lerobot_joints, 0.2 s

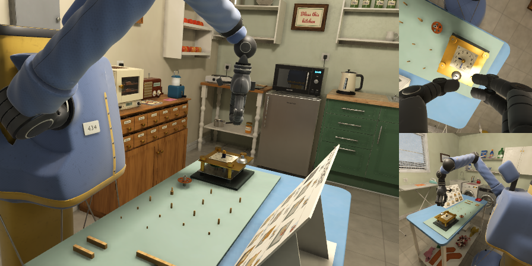R joints 136 4 -105 104 -66 41 89, 591 185 212, -1 0 -100, -23 97 0, 22, tips 0 -23 159, 15 21 160, -15 21 160. Torso joints 455. Base. Camera 795 -924 472, -28 92 -26, 95 31 8
{"j1.pos": 135.7, "j2.pos": 3.6, "j3.pos": -105.4, "j4.pos": 103.6, "j5.pos": -66.4, "j6.pos": 41.4, "j7.pos": 89.3, "grip.pos": 14, "thumb_x.pos": 0.0, "thumb_y.pos": -23.0, "thumb_z.pos": 158.7, "index_x.pos": 15.2, "index_y.pos": 21.2, "index_z.pos": 160.1, "middle_x.pos": -15.2, "middle_y.pos": 21.2, "middle_z.pos": 160.1, "t1.pos": 454.5, "forward.pos": 0.0, "left.pos": 0.0, "turn_left.pos": 0.0}

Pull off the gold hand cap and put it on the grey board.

{"j1.pos": 135.8, "j2.pos": 3.3, "j3.pos": -105.3, "j4.pos": 103.6, "j5.pos": -66.5, "j6.pos": 41.4, "j7.pos": 89.6, "grip.pos": 14, "thumb_x.pos": 0.0, "thumb_y.pos": -22.9, "thumb_z.pos": 158.2, "index_x.pos": 15.2, "index_y.pos": 22.1, "index_z.pos": 159.9, "middle_x.pos": -15.2, "middle_y.pos": 22.1, "middle_z.pos": 159.9, "t1.pos": 454.5, "forward.pos": -17.5, "left.pos": 25.7, "turn_left.pos": -3.0}
